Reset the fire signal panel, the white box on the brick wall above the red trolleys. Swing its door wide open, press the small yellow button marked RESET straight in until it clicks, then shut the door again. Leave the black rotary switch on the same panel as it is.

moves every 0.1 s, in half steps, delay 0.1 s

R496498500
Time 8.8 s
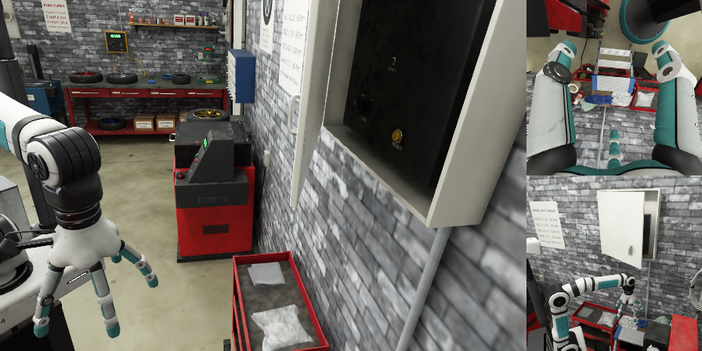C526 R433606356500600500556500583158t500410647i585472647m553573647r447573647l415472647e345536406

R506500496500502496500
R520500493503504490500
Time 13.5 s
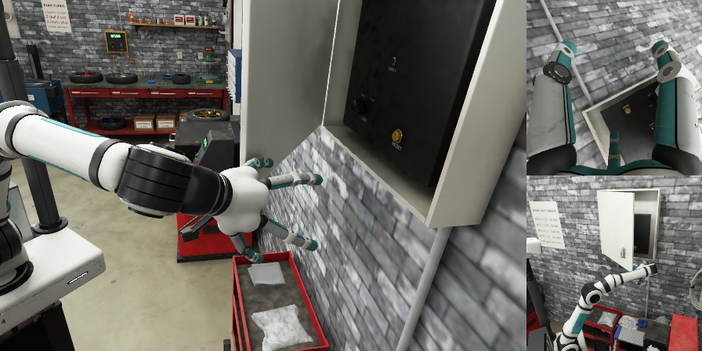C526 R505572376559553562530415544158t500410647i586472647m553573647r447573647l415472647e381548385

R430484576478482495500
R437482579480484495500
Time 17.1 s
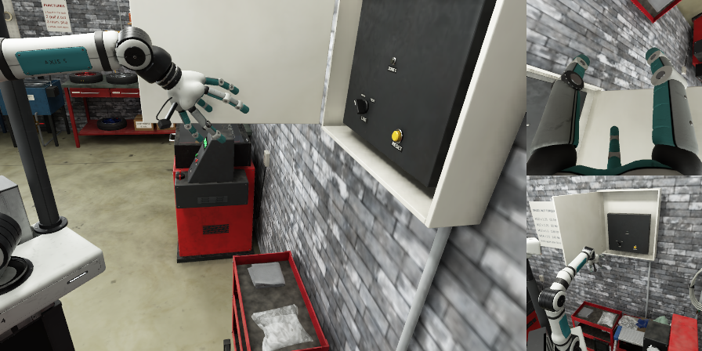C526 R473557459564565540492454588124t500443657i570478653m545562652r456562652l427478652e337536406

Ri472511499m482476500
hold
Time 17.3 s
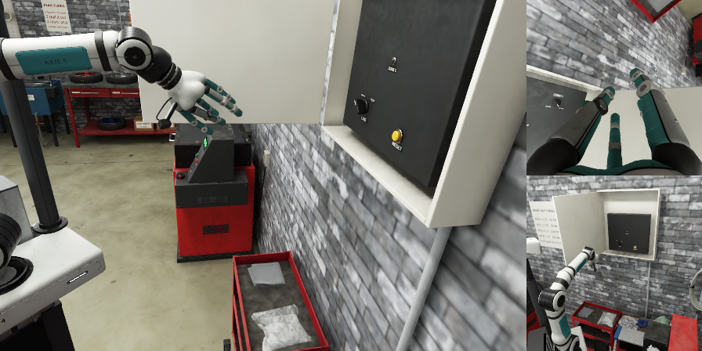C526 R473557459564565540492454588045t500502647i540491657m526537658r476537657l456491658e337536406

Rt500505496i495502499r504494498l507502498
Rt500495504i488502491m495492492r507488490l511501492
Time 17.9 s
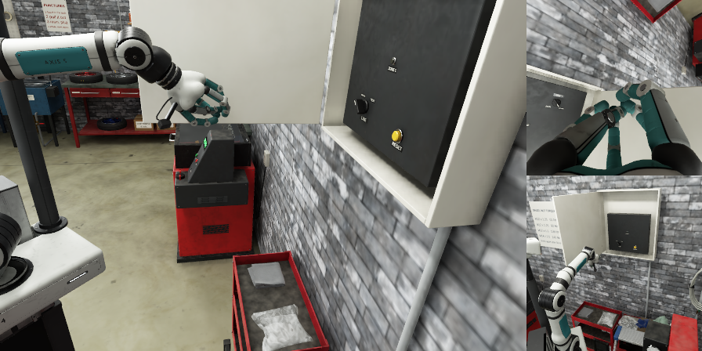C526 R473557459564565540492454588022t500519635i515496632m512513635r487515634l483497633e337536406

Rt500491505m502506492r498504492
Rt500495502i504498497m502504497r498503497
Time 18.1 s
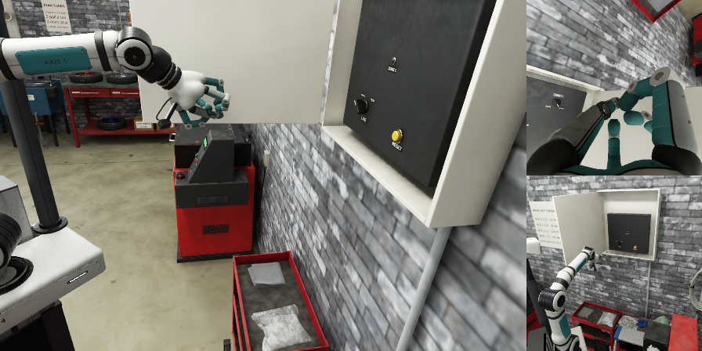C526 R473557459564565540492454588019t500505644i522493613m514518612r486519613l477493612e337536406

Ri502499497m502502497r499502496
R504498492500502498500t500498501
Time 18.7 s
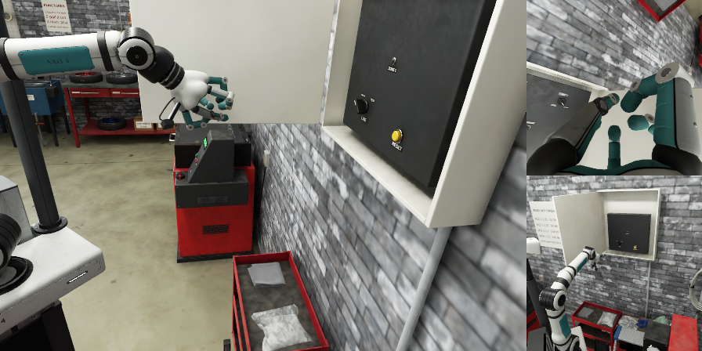C526 R477556456568564536495455589020t500500646i525492609m516522608r484522608l474492608e339536406

R564492472491516487500
R572492468491518485500
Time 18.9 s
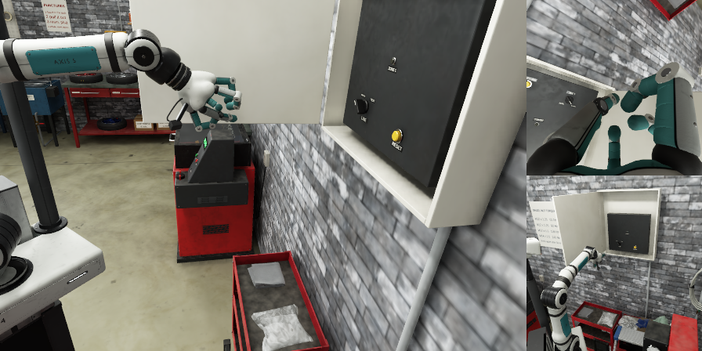C526 R484555454572562531497458590020t500500646i525492609m516522608r484522608l474492608e342536407

R578492466491518483500
R582492463491518481500
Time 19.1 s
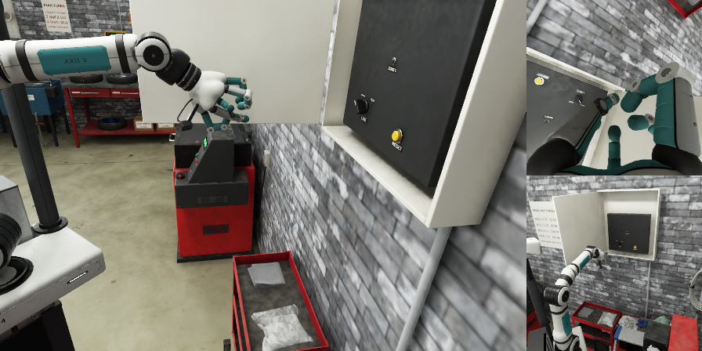C526 R492555451576560525501461592020t500500646i525492609m516522608r484522608l474492608e347536409

R584490461491518479500
R588490459491518479500
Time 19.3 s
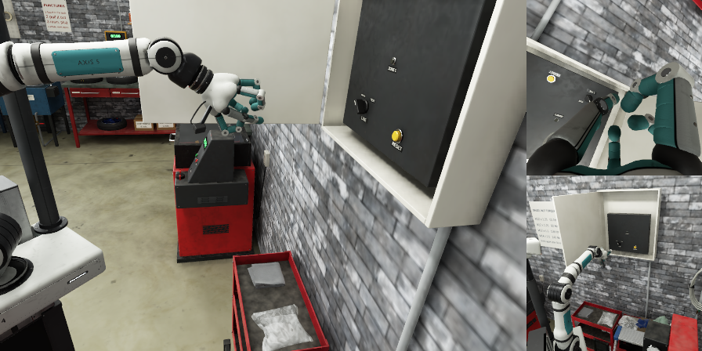C526 R501554447581556518505464593020t500500646i525492609m516522608r484522608l474492608e353537410

R588490459491518479500
R591492457489516477500
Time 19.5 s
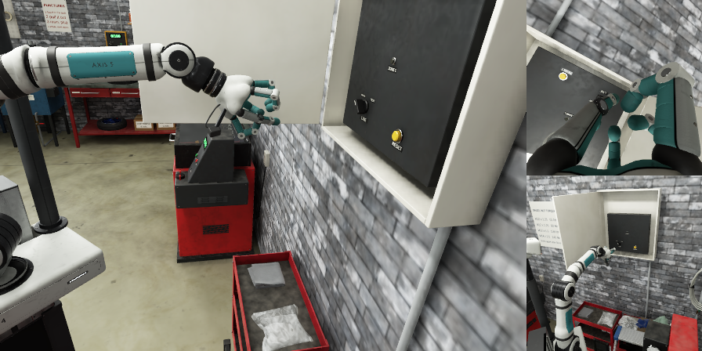C526 R511553442586550511508466594020t500500646i525492609m516522608r484522608l474492608e359538411

R589492457489516477500
R587492457491514477500
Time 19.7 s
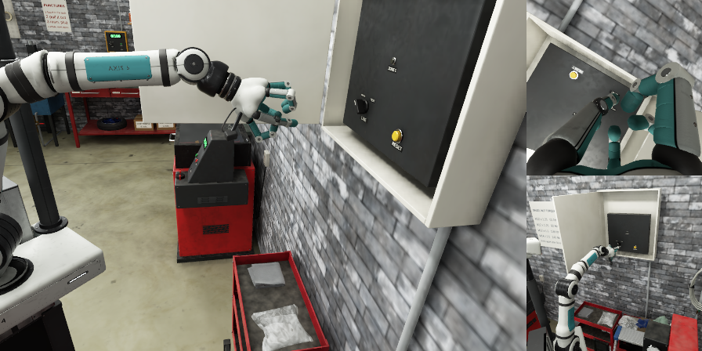C526 R521552438590544504511469594020t500500646i525492609m516522608r484522608l474492608e366540413

R585492457493512478500
R583494457493512478500
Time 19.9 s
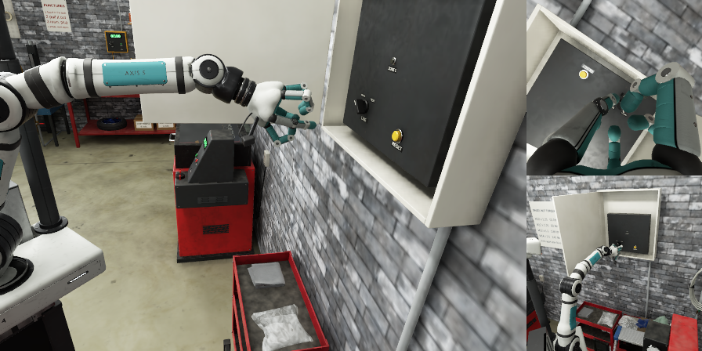C526 R531551433593537497514472595020t500500646i525492609m516522608r484522608l474492608e373542414

R579494456491510477500
R572494460491508479500
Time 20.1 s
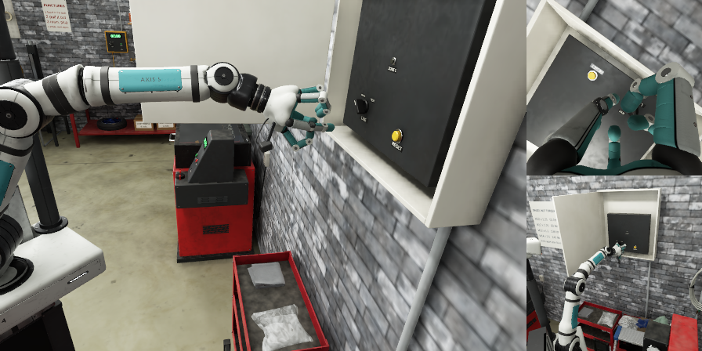C526 R540551429595530493516473595020t500500646i525492609m516522608r484522608l474492608e381545414

R566494462493506480500
R558494463495506482500
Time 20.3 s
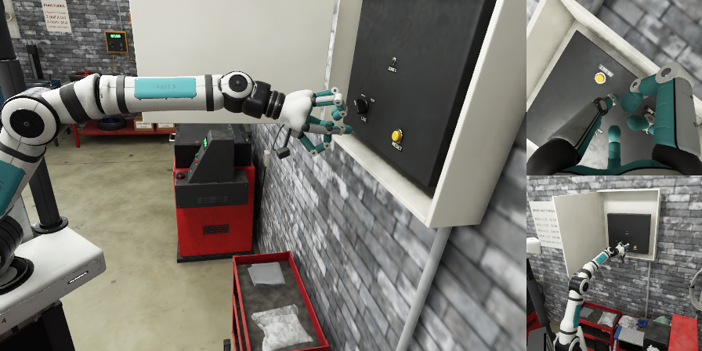C526 R549550424597523489517475595020t500500646i525492609m516522608r484522608l474492608e388549415

R550494467495504484500
R542494472495504486500
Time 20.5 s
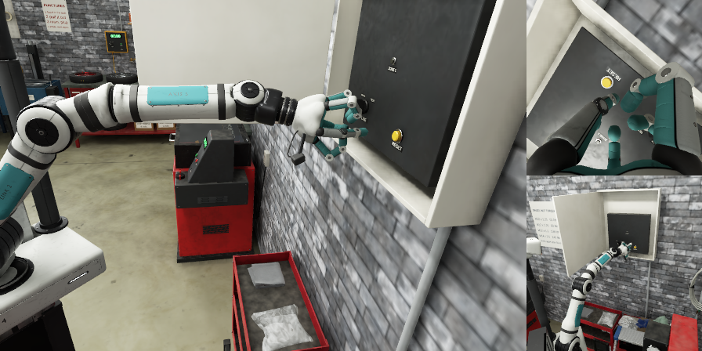C526 R556550421598517487517475595020t500500646i525492609m516522608r484522608l474492608e394553414

R531496478497502488500
R519496487498500492500
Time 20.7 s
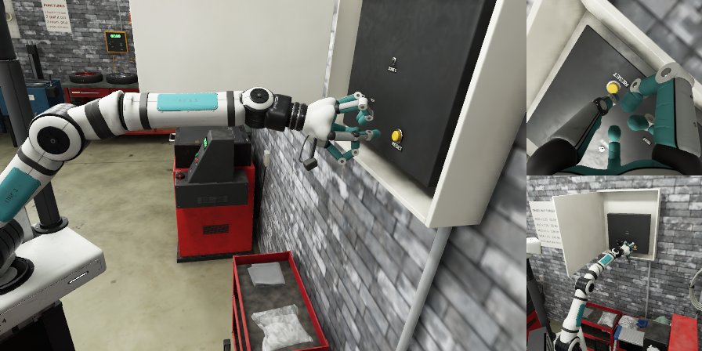C526 R561550418598512485517476596020t500500646i525492609m516522608r484522608l474492608e398557414

R504496492
hold
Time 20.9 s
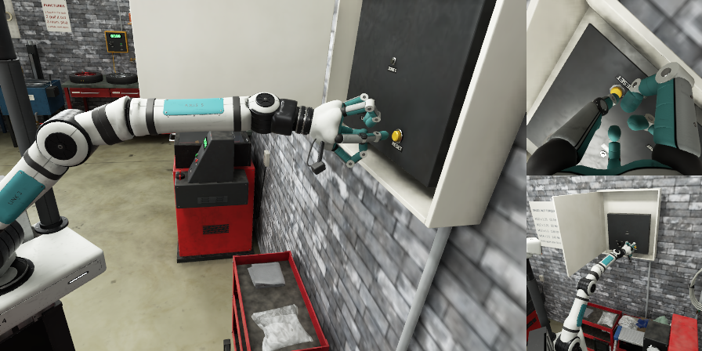C526 R564550416599509485517477596020t500500646i525492609m516522608r484522608l474492608e401559414

hold
hold
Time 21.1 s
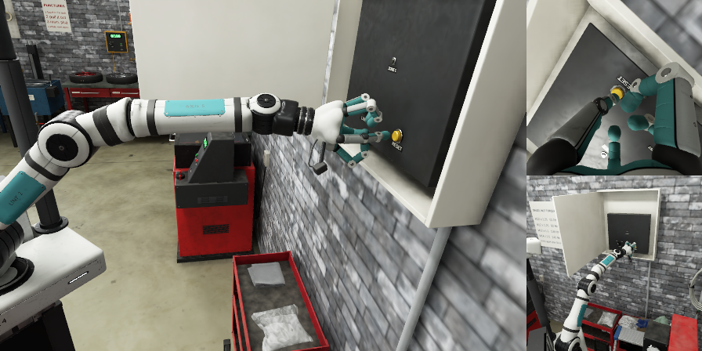C526 R564549416599508485516477596020t500500646i525492609m516522608r484522608l474492608e401559414

hold
hold
R494496500
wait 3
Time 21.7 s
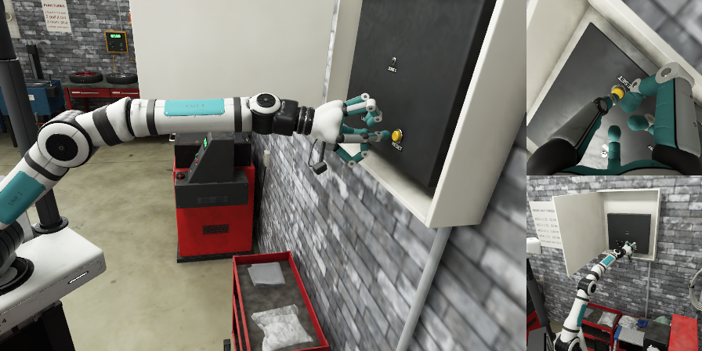C526 R564549416599508485516477596020t500500646i525492609m516522608r484522608l474492608e401559414

R498498500
R502498500
R506498498
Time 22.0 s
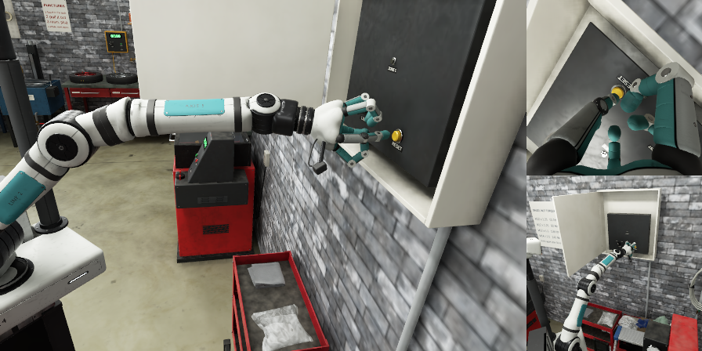C526 R564549416599508485516477596020t500500646i525492609m516522608r484522608l474492608e401559414

R508498498
R506498498
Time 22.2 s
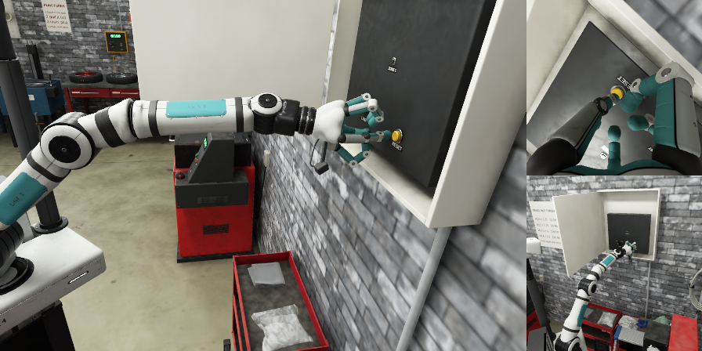C526 R565549416599508485516477596020t500500646i525492609m516522608r484522608l474492608e403561414

R506496500
R506496500500502498500
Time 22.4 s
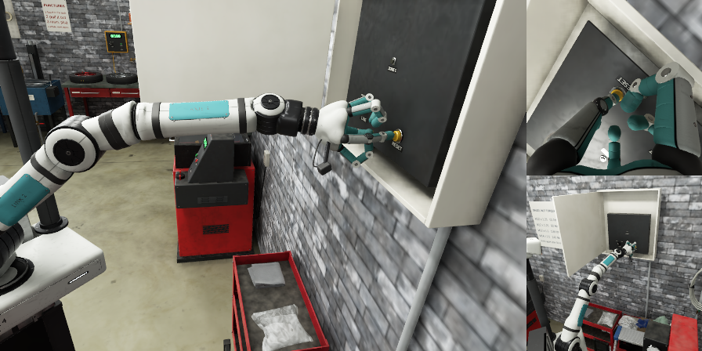C526 R566549416599508485516477596020t500500646i525492609m516522608r484522608l474492608e404562414

R506498500
R506498502
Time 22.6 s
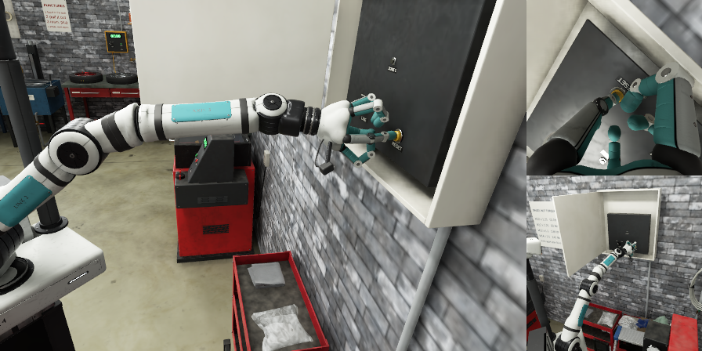C526 R568549416599508485517477596020t500500646i525492609m516522608r484522608l474492608e406564414

R508498502
R496498500
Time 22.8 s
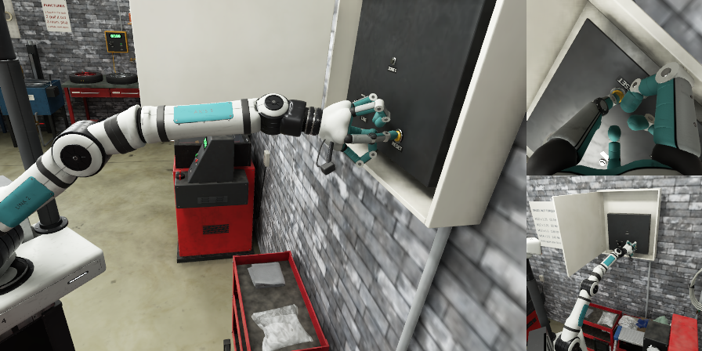C526 R568549416598508484517477596021t500501646i525492609m516522608r484522608l474492608e407565414

Rt500499501
Rt500499501
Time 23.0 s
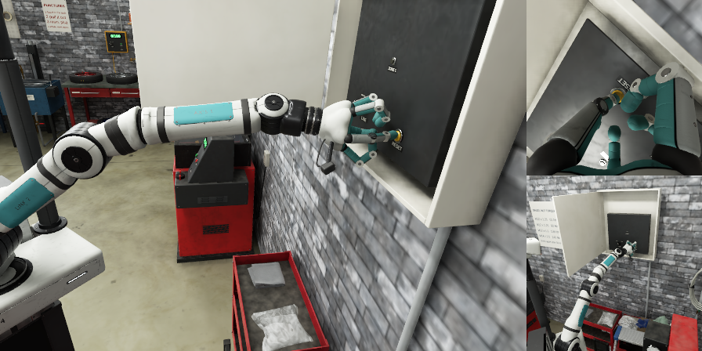C526 R568549416598508484517476596020t500500646i525492609m516522608r484522608l474492608e407565414

R496498500
hold
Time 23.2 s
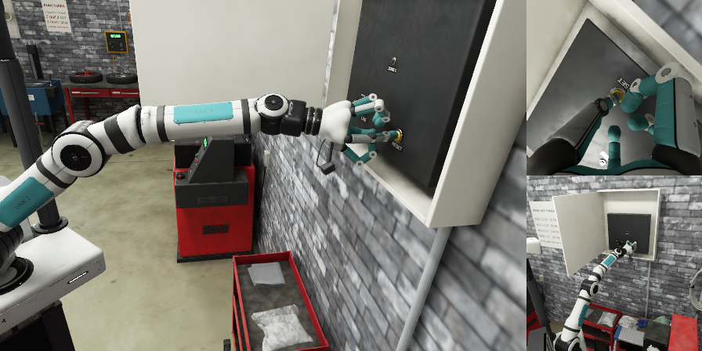C526 R568549416598508484517477596021t500501646i525492609m516522608r484522608l474492608e407565414

hold
R478494497t500498500
R458492496498500502500
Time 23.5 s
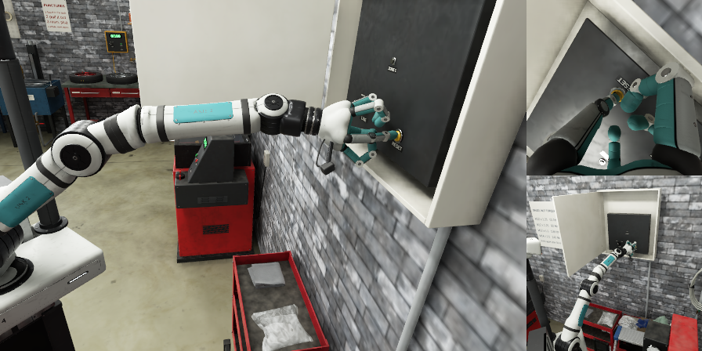C526 R568549416598508484517476596020t500500647i525492609m516522608r484522608l474492608e407565414

R448492497498502502500t500499500
R452498501500502504500t500501500
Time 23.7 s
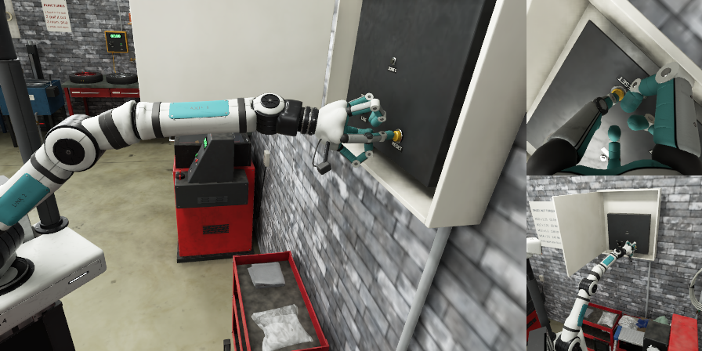C526 R565549416598508484517477596021t500499647i525492609m516522608r484522608l474492608e402560414

R460504506500502504500
R468506504
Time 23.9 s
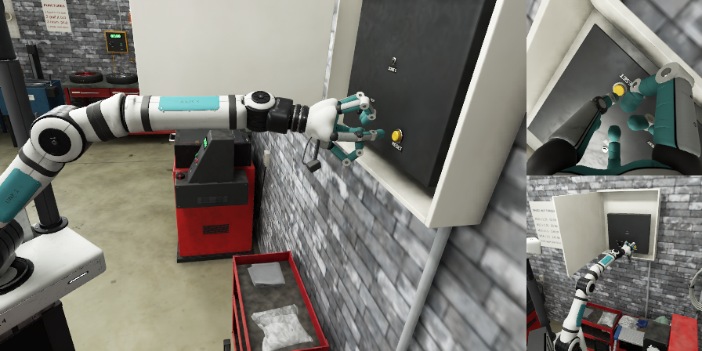C526 R560549416598509483518478596021t500499647i525492609m516522608r484522608l474492608e397556414

R480502503
hold
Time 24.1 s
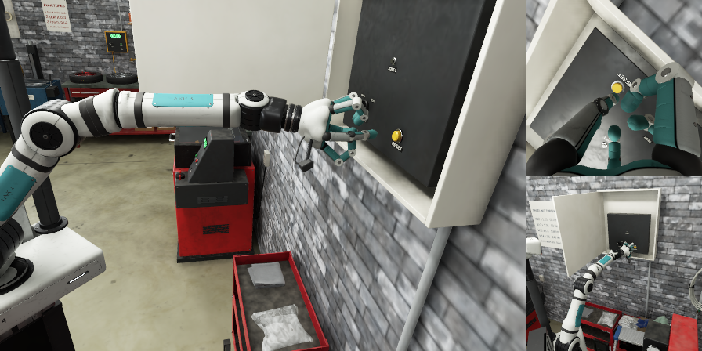C526 R557550417598510483519478596020t500500647i525492609m516522608r484522608l474492608e394553414

hold
hold
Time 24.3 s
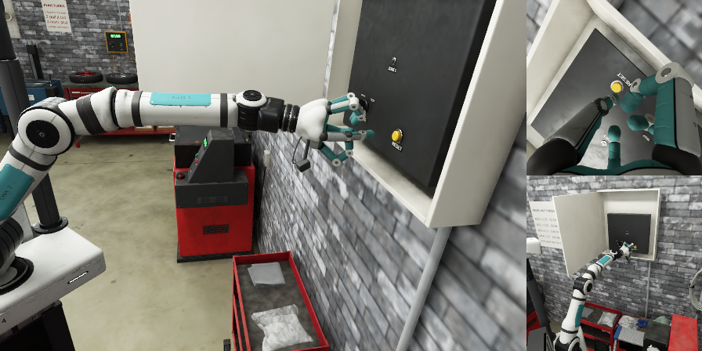C526 R556550417598510483519478596020t500500647i525492609m516522608r484522608l474492608e393553414

Rt500495502i501500504m500501504r499501504l499499504
Rt500473509i509497521m505508521r494508522l491497522
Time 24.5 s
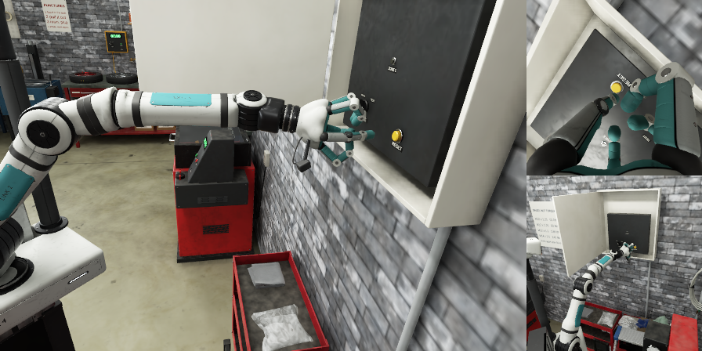C526 R556550417598510483519478596020t500500647i525492609m516522608r484522608l474492608e393553414

Rt500441508i532489536m520527536r480527537l469489537
Rt500429501i548484533m529540533r471540533l453485533
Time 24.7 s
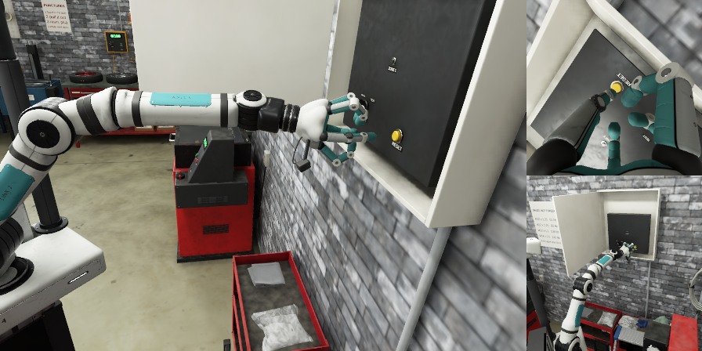C526 R556550417598510483519478596037t500484653i530491622m518526622r481526622l470490622e393553414

Rt500442494i550484517m531542517r470542517l451484517
Rt500468493r480527503l468490503
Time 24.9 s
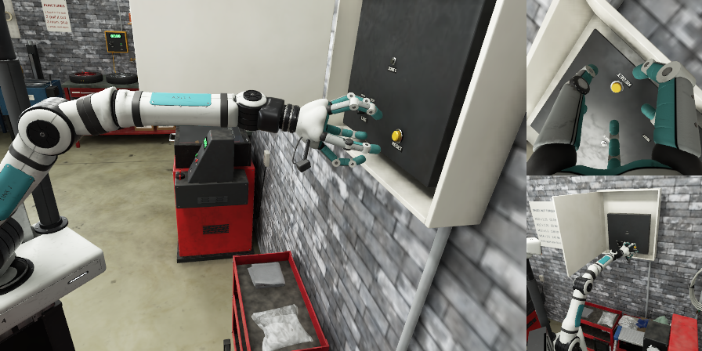C526 R556550417598510483519478596114t500436655i562480647m538553647r462553647l438480647e393553414

R494498500t500483493i515495498m510513498l485495498
Rt500492496m503504499
